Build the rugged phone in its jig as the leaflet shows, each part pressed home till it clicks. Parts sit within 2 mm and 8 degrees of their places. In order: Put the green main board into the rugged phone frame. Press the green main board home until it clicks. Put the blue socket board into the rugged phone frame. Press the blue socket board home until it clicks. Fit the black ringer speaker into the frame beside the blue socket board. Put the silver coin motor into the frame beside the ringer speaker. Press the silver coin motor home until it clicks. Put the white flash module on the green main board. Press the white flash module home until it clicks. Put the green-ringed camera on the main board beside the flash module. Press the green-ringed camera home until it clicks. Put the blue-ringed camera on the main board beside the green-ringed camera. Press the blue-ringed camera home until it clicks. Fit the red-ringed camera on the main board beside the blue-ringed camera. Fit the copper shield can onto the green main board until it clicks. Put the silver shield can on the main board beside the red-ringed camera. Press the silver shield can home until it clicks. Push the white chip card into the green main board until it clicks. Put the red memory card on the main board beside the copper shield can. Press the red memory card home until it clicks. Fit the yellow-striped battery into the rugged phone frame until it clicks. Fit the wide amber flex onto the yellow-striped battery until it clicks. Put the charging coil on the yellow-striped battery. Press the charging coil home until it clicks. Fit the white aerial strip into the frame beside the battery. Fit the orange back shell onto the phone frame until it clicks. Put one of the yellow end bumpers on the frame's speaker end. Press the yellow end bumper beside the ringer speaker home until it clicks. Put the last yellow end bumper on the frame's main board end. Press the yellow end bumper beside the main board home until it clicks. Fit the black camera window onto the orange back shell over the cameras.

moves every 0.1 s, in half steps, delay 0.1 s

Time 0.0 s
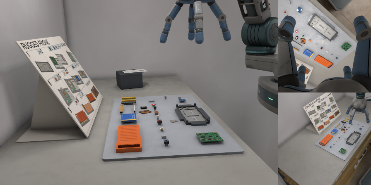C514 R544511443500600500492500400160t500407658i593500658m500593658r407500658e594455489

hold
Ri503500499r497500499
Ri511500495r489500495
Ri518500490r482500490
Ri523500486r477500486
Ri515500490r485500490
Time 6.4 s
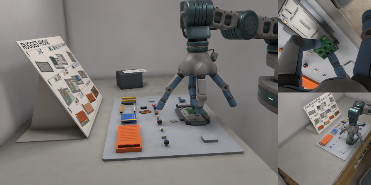C514 R542560430499600499503499400032t500475657i607500650m500525657r393500650e589505476

R500502503
hold
hold
R500508500
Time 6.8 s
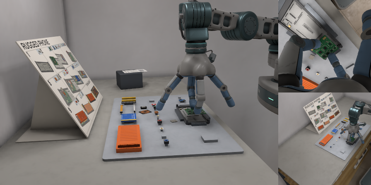C514 R542561432500600500503500400032t500475657i607500650m500525657r393500650e589505476

R499522501
R499526501
R500520500e489518501
R500512500e489510501
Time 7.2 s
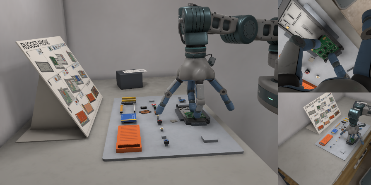C514 R542565432500600500503500400032t500475657i607500650m500525657r393500650e589509476

R500508500e492508501
R500504500
hold
R500500500501500499500
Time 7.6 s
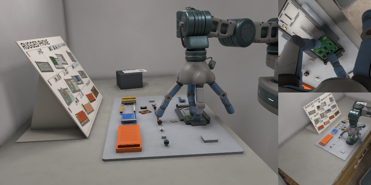C514 R542567432500600500503500400032t500475657i607500650m500525657r393500650e587511476

hold
hold
hold
Rt500502499i502500499m500496498r498500499
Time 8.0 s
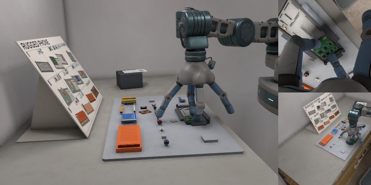C514 R542567432501600500503500400032t500475657i607500650m500525657r393500650e586510476

Rt500499500i508500495m500500499r492500495
Rt500496500i512500492m500503500r488500492
Rt500495501i512500491m500504501r488500491
Ri510500492m500505501r490500492
hold
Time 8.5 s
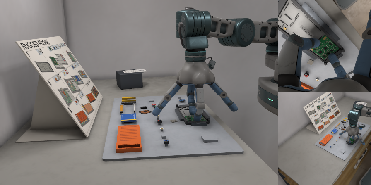C514 R542567432501600500503500400037t500471657i619500642m500527657r381500642e586510476

R500496500m500504501
R500490500m500504501
R500488506501500501500
R498490517504500501500m500500501
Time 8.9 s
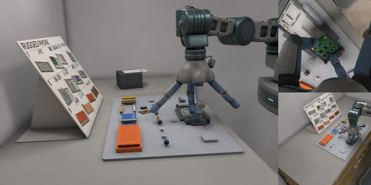C514 R542565433500600501503500400042t500470658i624500638m500531657r376500638e586509476

R499494526506500500500m500499500
R499498528506500500500
R500502524506500500500
R501504517
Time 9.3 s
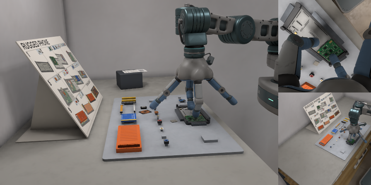C514 R542564438500600504503504400042t500470658i624500638m500530658r376500638e587508478

R501506508
R500506503
R500508500
R500508500
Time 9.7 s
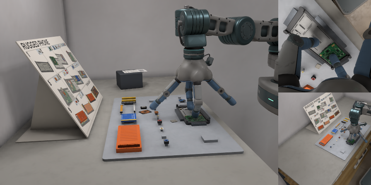C514 R542566440500600505503505400041t500470658i624500638m500530658r376500638e587509478

R500510500
R500514500
R500516503
R500520503503500500500m500503502
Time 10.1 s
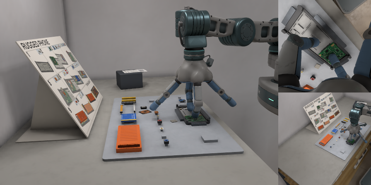C514 R542566439500600504503504400039t500470658i624500638m500528656r376500638e587510478

R500522506
R500524506m500505504
R500526506m500506504
Rm500508505
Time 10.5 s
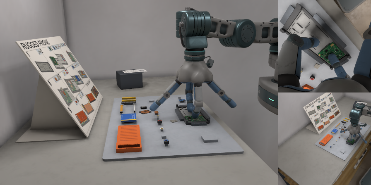C514 R542567439499600503504503400037t500470658i624500638m500525655r376500638e588511478

R501524508
Rm500510506
Rm500511506
Rm500512507
Rt500502500m500511506
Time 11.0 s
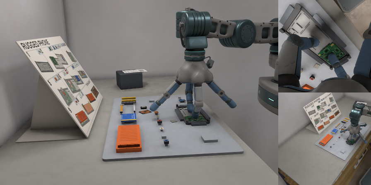C514 R542567439499600503504503400037t500470658i624500638m500526655r376500638e588512479

R500514506t500513499m500495503
R500498506t500513500m500492502
R500484506t500512500m500490501
R500472503t500505500m500494500
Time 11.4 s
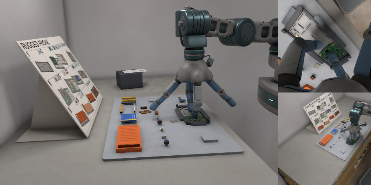C514 R542566439500600504503504400022t500481658i624500638m500522658r376500638e588510479

R499470507501508499500t500503500m500494500
R500480518500518500500t500504498m500495497
R500484540497536500500t500501500m500499500
R501484557494556500500m500499500
